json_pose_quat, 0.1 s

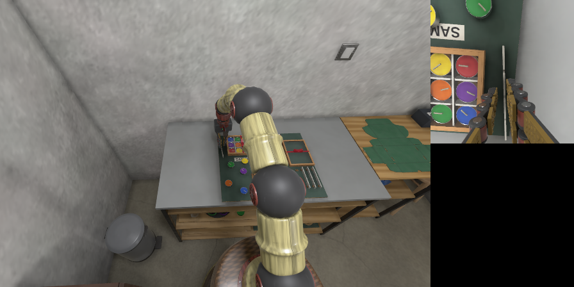R 729 -102 59, 0 0 -100, 15 99 0, 14. Base. Camera 53 166 943, 60 -20 -77, -31 -95 0
{"arm": {"position": [0.729, -0.102, 0.059], "rotation": [0.002, -0.078, -0.997, -0.002], "gripper": 0.014}, "base": [0.000, 0.000, 0.000]}

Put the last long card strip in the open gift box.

{"arm": {"position": [0.731, -0.100, 0.048], "rotation": [0.001, -0.084, -0.996, -0.004]}}
